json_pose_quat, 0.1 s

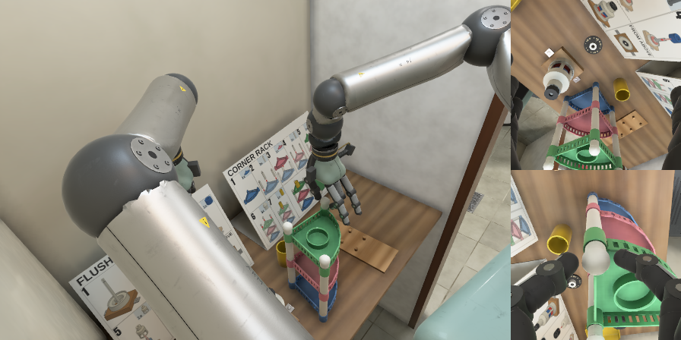R 534 -117 277, -3 0 -100, -99 -12 3, 29, tips 0 -24 144, 23 84 142, 0 23 146, -23 84 142. L 633 204 376, -1 0 -100, 85 -52 -1, 126, tips 0 76 145, 23 -74 147, 0 -74 147, -23 -74 147. Base. Camera 80 309 916, 68 -36 -64, -55 -83 -12
{"right": {"position": [0.534, -0.117, 0.277], "rotation": [0.009, 0.750, -0.662, -0.011], "gripper": 0.029, "thumb": [0.000, -0.024, 0.144], "index": [0.023, 0.084, 0.142], "middle": [0.000, 0.023, 0.146], "ring": [-0.023, 0.084, 0.142]}, "left": {"position": [0.633, 0.204, 0.376], "rotation": [0.003, -0.873, -0.488, 0.004], "gripper": 0.126, "thumb": [0.000, 0.076, 0.145], "index": [0.023, -0.074, 0.147], "middle": [0.000, -0.074, 0.147], "ring": [-0.023, -0.074, 0.147]}, "base": [0.000, 0.000, 0.000]}

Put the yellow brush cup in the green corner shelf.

{"right": {"position": [0.536, -0.115, 0.292], "rotation": [0.010, 0.753, -0.658, -0.011], "gripper": 0.043, "thumb": [0.000, -0.033, 0.145], "index": [0.023, 0.099, 0.132], "middle": [0.000, 0.031, 0.146], "ring": [-0.023, 0.099, 0.132]}}
